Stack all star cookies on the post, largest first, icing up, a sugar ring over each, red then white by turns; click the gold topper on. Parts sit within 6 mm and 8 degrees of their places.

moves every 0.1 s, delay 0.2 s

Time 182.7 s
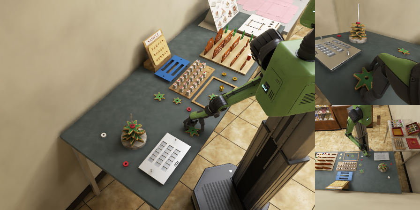C549 R556786449485590460406500534039t515509616i516584616m506544574r490540566e650712480

R499509497t501510495i501490497
Rt498496503i500500501
Rt498498503i500498500m500500498r500500498
Rt498502503i500496499m500500497r500500497
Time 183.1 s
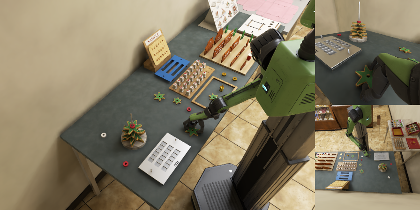C549 R556788448485590460406499534028t517518608i516578609m506544574r490540566e650713478

R501504500t498503502m500500497r500500497
R500498500t498503500i501494497m500500497r500500497
R498491500m500500497r500500497
R491479500500500502500t499503499m500500497
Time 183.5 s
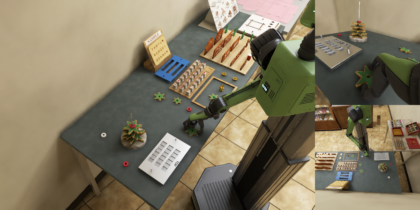C549 R556788448485590460406500534028t517518609i516578609m506544572r490540563e650713478

R484469499t501506497i501494498m500500497r500500497
R475465496500501502500
R467463494500502502500i501495499m500500497r500501497
R462463493501503502500
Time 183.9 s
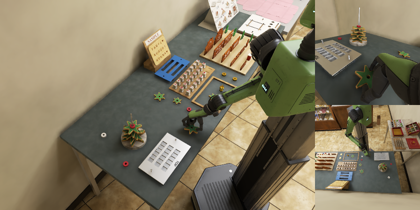C549 R551778447484590460406498534028t515517609i516576607m506544568r490540559e648713481

R460464493501504501500m500500497r500501498
R460465494501505501500
R460466494500505501500m500501498r500501499
R460466494500505500500
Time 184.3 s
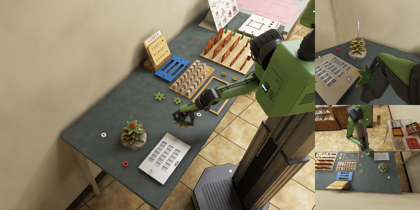C549 R535763444480590462408496539028t516517608i516576608m506544565r490541557e635719480

R459466493500505500500
R458466493500505500500
R458467494501504499500
R458468494501504499500
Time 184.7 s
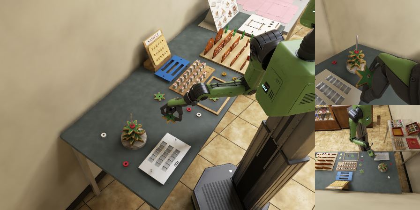C549 R520750442477590463411496545028t516517608i517576608m506545563r490542556e621723475

R457469494500504499500
R456472494500503499500
R454475494500502499500
R456483494499502499500
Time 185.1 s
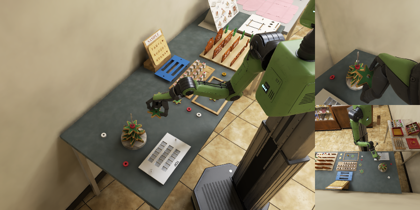C549 R501736439476590465414497550028t516517608i517576608m506545563r490542556e598724467

R459490494
R467497495500500500500
R475501497500500500500
R484503498
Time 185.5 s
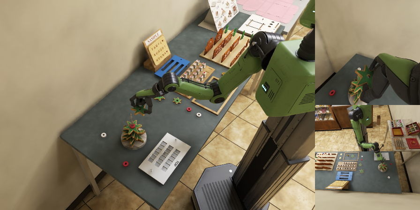C549 R480728435477591464415499552028t516517608i517576608m506545563r490542556e575718458

R490502499
R495501500
hold
R501500500500500500500t502505499r500501500
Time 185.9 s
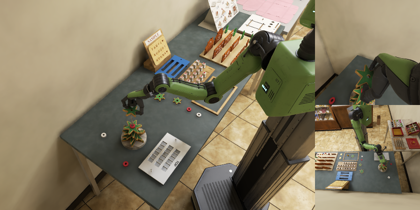C549 R474729435478590464414500552028t516517608i517576608m506545563r490542556e572717457

hold
R500500500
R500502500
R500503500501499499500
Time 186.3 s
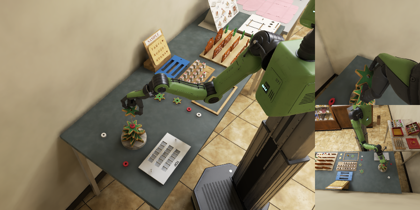C549 R474729435478590464414500552029t517517608i517576608m506545563r490543556e572717457

R501506500
R500507500
R500509500
R500511500
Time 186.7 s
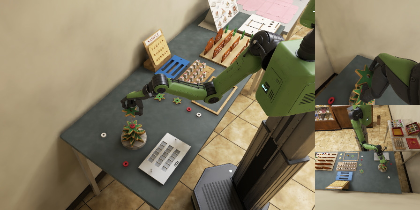C549 R474731435479591464414500551029t517517608i517576608m506545563r490543556e572717457

R500514500500499500500
R500516499
R501522499500499500500
R501530500500499500500
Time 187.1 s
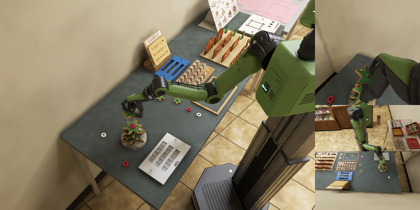C549 R474735435479591464414500551028t517517608i517576608m506545563r490543556e573718457

R501534500500499500500
R500533500500499500500
R501527500500499500500
R501520500
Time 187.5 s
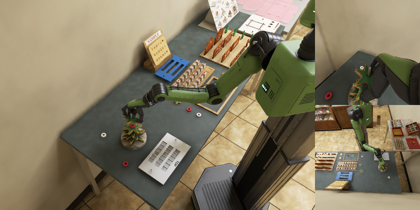C549 R474747435480591464413500549028t517517608i517576608m506545563r490543556e576719456

R500513500
R500508500
R501504500
Rt499505499
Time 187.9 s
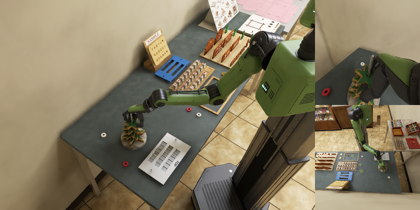C549 R474755435480591463412500548029t517517608i516576608m506545563r490543556e578720456

hold
hold
R500498500t500502500i500497499
R500496500t501500500i500499500
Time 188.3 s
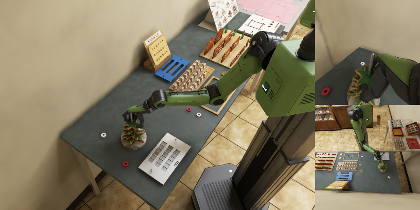C549 R474756435480591463412500548028t517517608i517576608m506545563r490543556e578720456

R501493501500500501500t500498500i500501500
R502490503t500497501i500503502
R507487511501502502500t499496503i499504504
R514486520501504502500t499494506i499506507m500499503r500499502
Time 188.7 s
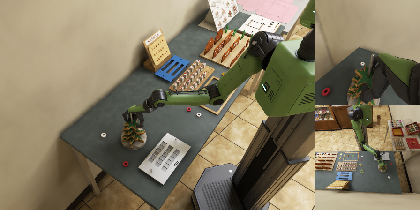C549 R474755435480591463412500548030t517516608i516577608m506545563r490543556e578720456

R526493525501505502500t498496505i499503505m500499506r500498506
R536501527501505503500r500497507
R544508527501503503500t499500500m500500506r500498506
R548512525501501503500m500500505r500499504
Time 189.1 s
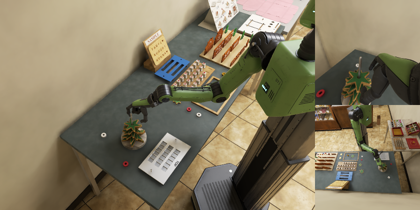C549 R480750442476591466415497552038t516510613i515583614m506544566r490542558e584722463

R550514522500500503500m500500504
R550514521500498503500m500500503r500500502
R551515521500495504500
R550515521500493503500
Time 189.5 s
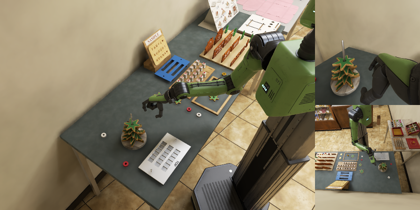C549 R500755453470590467417492555038t515510613i515583615m506544573r490540565e605722479

R550515521500490502500
R550515521500488501500
R550515521500486500500
R550514521500484498500
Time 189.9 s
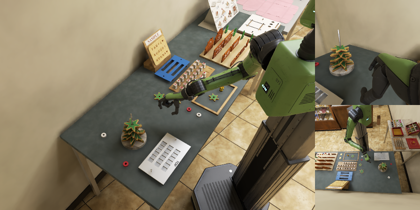C549 R521761463470588464412488546038t515510613i515583615m506544574r490540566e625711498

R550514521500483496500
R549514521500483496500
R546514520500484495500
R544513518501486495500t500501500
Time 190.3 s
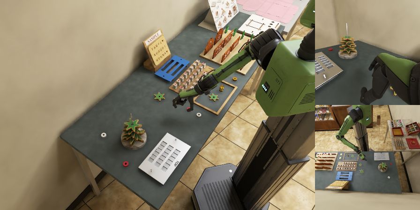C549 R543767472481589459403491524038t515510613i515583615m506544574r490540566e633692515

R538511515501489496500
R531508513501492496500
R523506510501495497500
R515504506500497498500
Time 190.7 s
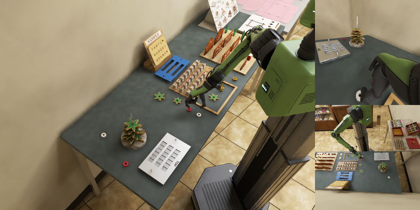C549 R562773480496590457400497504037t515511613i515583615m506544574r490540566e635680523

R507502503
hold
hold
hold
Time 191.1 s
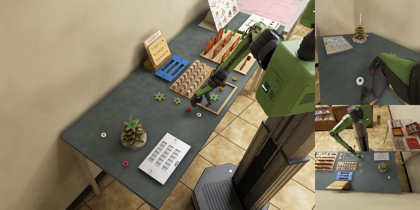C549 R569775483501590457400500498037t515511613i515583615m506544574r490540566e635676524

R500501498500501500500t501505494i501496493
R499503496500503500500
R498505494500506500500i500496494
R498506492500507500500t500503498i500496499
R498509489500509500500t500501499i500498499
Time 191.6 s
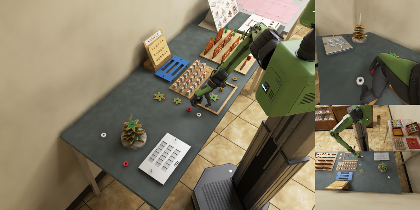C549 R569776482500590457400500501031t516515609i516579609m506544574r490540566e637678523

R497513488500511500500t500504499i501496499m500500498r500500498
R497516490500511500500t500501500i500499500m501500500r500501500
R499517493500509500500t500503499i500497499m500500499r500500499
R500517497500507500500t500501500i500500501m500500501r500500501
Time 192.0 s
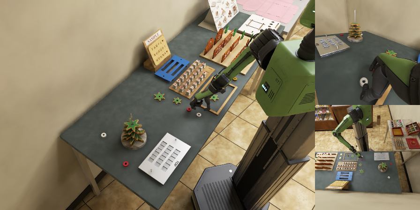C549 R568780478494590458401500514027t516518607i516575607m506544574r490540566e643686516

R499515499500505500500
R499511499501503500500t500499500
R500507499500502499500
hold
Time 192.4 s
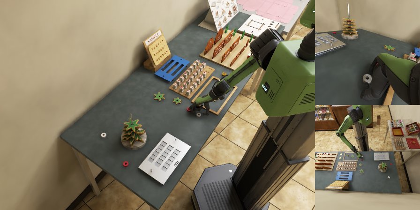C549 R567787476489590458403500525024t516520606i516574608m506544574r490540566e647694507

R500500500500500500500
hold
hold
R500502500500501500500t501508500i501491499
R500504500t501511500i501488500
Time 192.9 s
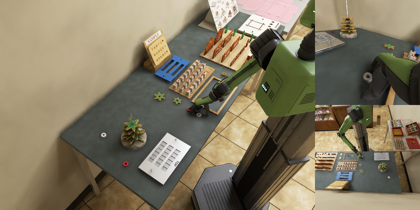C549 R567788476488590459404500527025t516519606i517574608m506544574r490540566e648696506

Ri501488500
Ri501490500
Rt499496500i500498499m500500499r500500499
Rm500500497r500500497
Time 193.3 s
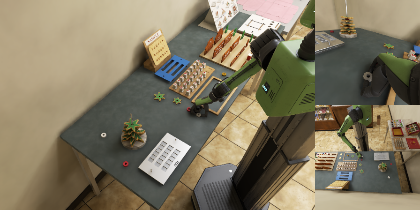C549 R567789476488590459404500528014t517526606i517566608m506544574r490540566e648696505

Rt499497499
R501495500501498500500t500501500i501497499m500500497r500500497
R500487500501496500500m500500497r500501498
R491478496500495501500t500503500i500497500r500501498
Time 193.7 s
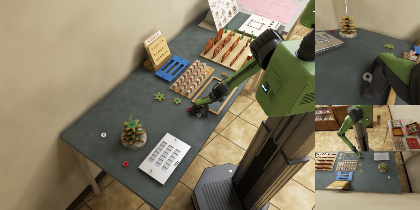C549 R567789476488590459404500528015t517523606i518564607m506544572r490540563e648697505

R482472492500495502500
R471469487500497502500m500500499
R464468484501501503500
R460469482501505503500
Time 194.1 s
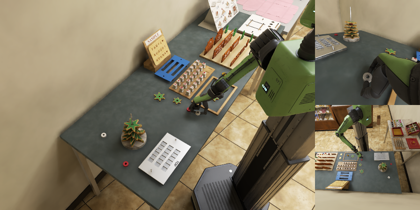C549 R563781475489590459402498521014t517525606i518564608m506544569r490541561e645691511

R458470481501509503500
R458471480501512502500
R458472480500514502500
R457472480500514502500
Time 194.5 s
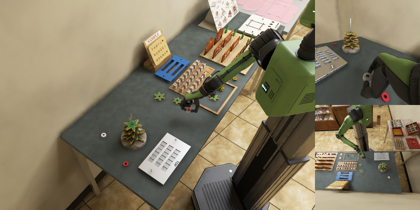C549 R547767467483591461404494527014t517525606i518564608m506544568r490541561e637695512

R456473481500513501500
R456473481500511500500
R456472481500509499500
R456472481500507499500
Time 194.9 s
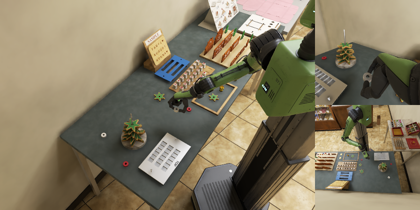C549 R528755459474590465412492546014t517525606i518564608m506544568r490541561e629710499

R456473482500505498500
R456474482500503498500
R455474482499501498500
R455474481
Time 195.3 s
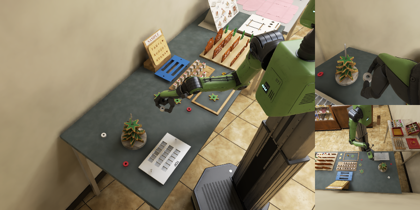C549 R509743451473590467417495555014t517525606i518564608m506544568r490541561e609721481

R455476481499499499500
R458480483499498499500
R462485484499498499500
R469493487499498500500
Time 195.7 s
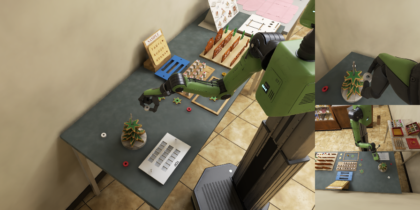C549 R490733442475591466417498555014t517525606i518564608m506544568r490541561e587722466

R476499491499498500500
R484502494
R490502497
R496502499
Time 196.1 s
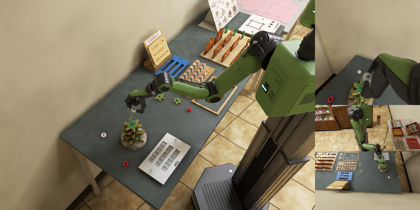C549 R476729436477591464415500553014t517525606i518564608m506544568r490541561e573718458

hold
R500500500500500500500
hold
hold
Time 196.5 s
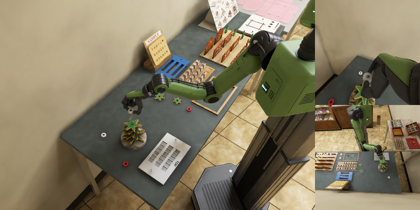C549 R473730435477590464415500552014t517525606i518564608m506544568r490541561e571717457

R500502500
R500504500
R500505500
R500506500
R500509500
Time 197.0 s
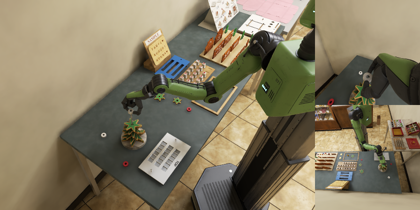C549 R473731435478590464415500552014t517525606i518564608m506544568r490541561e572717457

R500511499
R500512499500499500500
R500514500
R500520500500499500500
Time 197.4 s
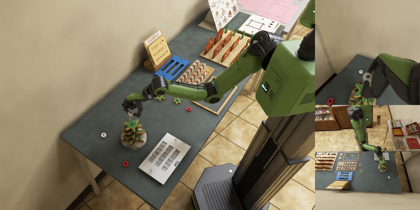C549 R473735435478590463415500552014t517525606i518564608m506544568r490541561e573717457

R500527500500499500500
R500529500500499500500
R500528500500499500500
R500523500
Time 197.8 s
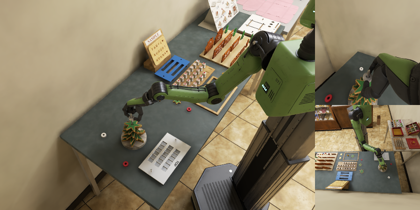C549 R473745435479590463414500551014t517525606i518564608m506544568r490541561e575719457

R500517501500499500500
R500510501
R501506500
hold
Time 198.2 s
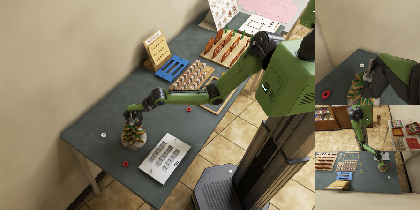C549 R473754435479591463413500549014t517525606i518564608m506544568r490541561e577719456

R500501500
hold
hold
R500499500t501500500i501498499
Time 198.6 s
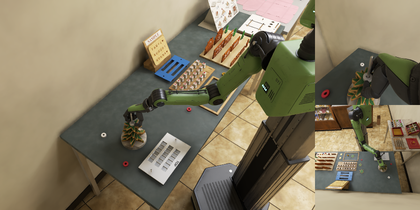C549 R473755435479590463413500549014t517525606i518564608m506544568r490541561e577720456

R500497501t501500500i500499500
R501493501t500499500i500501500
R502490503500501501500t499498500i499502500
R507488511500503501500t499496500i500504500
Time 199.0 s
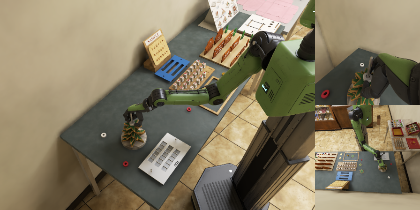C549 R473754435479591463413500549014t518524607i518564609m506544568r490541561e577720456

R513487521500506501500t499495500i500504500
R519490531500508501500t498490505i498513500m500500503r500499502
R523496539501509501500t498494502m500500504r500499504
R525503544501510501500t499497500m500500505
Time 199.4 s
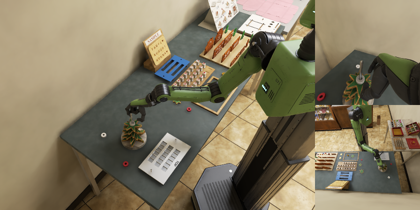C549 R477749442475590464416499555021t517520607i517569609m506544568r490541561e580720461

R525508546500511501500r500500503
R525513546500511501500
R524516546500510501500m500500501
R524519545500510500500
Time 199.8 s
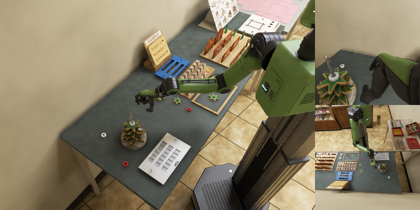C549 R487750461469590469426497567031t516515608i516579609m506544573r490540565e591720476

R523519545500509500500
R522520545500508500500
R522521545500508500500
R523521545499508499500
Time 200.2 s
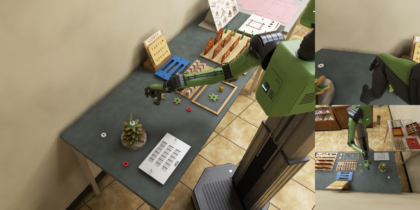C549 R497759481464590474436497577031t516515608i516579609m506544574r490540566e601715492

R523521545499508499500
R521520543500508499500
R519519540500508498500
R516516534500507499500
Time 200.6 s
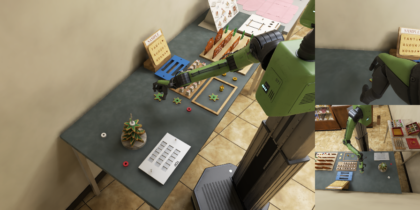C549 R508769502462590478447498585031t516515608i516579609m506544574r490540566e610706506

R514513528500506499500
R510509521500505499500
R507506513500504499500
R503503506
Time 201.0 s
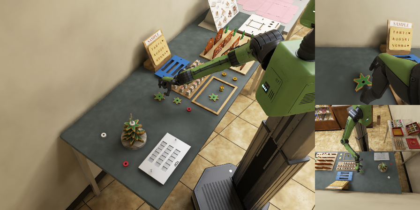C549 R513775514461590481454500589031t516515608i516579609m506544574r490540566e611703509

hold
hold
hold
hold
hold
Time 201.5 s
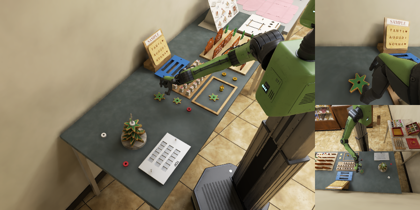C549 R514776517462590481456500590031t516515608i516579609m506544574r490540566e612703510

R495502497500499500500t499496505i499503505
R490505495500498500500
R488512493500496500500
R488517493500495500500t500499501
R493518495500496500500
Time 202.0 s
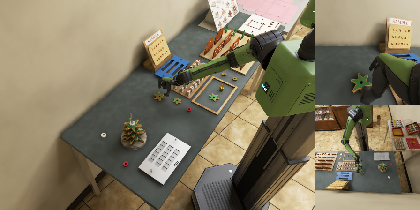C549 R512778515462590481454500589036t515512612i515582613m506544574r490540566e610705508

R497516499500497500500
R500512500500498500500
R500507500500498500500
R500503500
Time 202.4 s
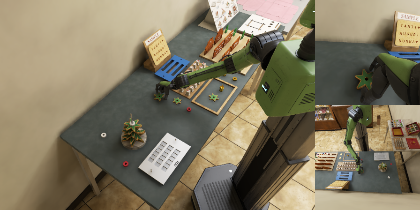C549 R509785514463590478449500586037t515511612i515582614m506544574r490540566e606709502

R500501500500500500500
hold
hold
R499505500500499500500t502508494i502492494
R498510499500498500500t502512494i502489494
